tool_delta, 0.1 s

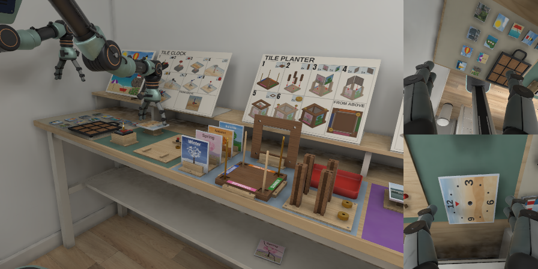R -216 322 1205, 0 100 0, -82 0 57, 126, tips 0 -72 145, 12 71 146, -12 71 146. L -656 162 1366, 0 100 0, 96 0 -26, 126, tips 0 75 145, 12 -74 147, -12 -74 147. Base. Camera 1207, 1 31 95, 100 -4 0

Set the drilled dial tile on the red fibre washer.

R501499502500500500499t500500500i500500500m500499500 L500500500 B500500500
